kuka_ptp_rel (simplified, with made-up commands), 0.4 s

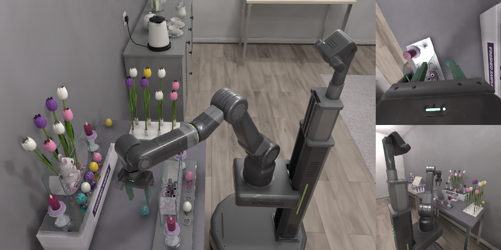R joints -40 40 46 7 91 -35, 550 368 219, -6 10 -99, 97 -24 -8, 57. Torso joints 301. Base. Camera 329 1035 1123, 5 -77 -64, -100 -6 -1

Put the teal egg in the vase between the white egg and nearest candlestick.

PTP_REL {A1 6.49, A2 -1.05, A3 14.22, A4 4.24, A5 -16.31, A6 -18.31}
